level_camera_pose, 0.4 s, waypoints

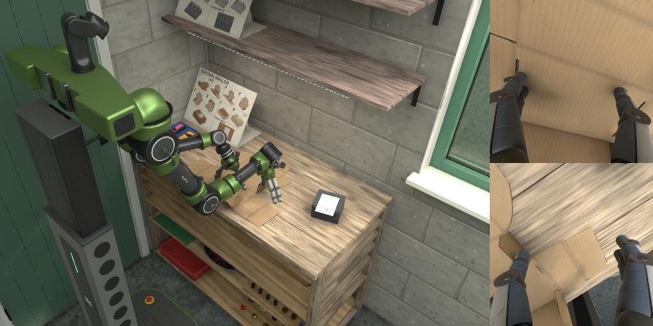R 111 1335 1473, 15 98 -14, 35 -19 -92, 126, tips 0 -75 146, 12 74 147, -12 74 147. L -66 1398 1610, 0 100 1, 85 0 -52, 126, tips 0 75 145, 12 -74 147, -12 -74 146. Camera 2274, 0 62 78, 100 0 0
R528834618515598486535481408126t500500500i500500500m500500500 L484850653500600501585500448126t500500500i500500500m500500500

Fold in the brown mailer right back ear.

R519839628515598486535481408126t500499499 L483851652500600500585500447117t500497501i500507502m500506503
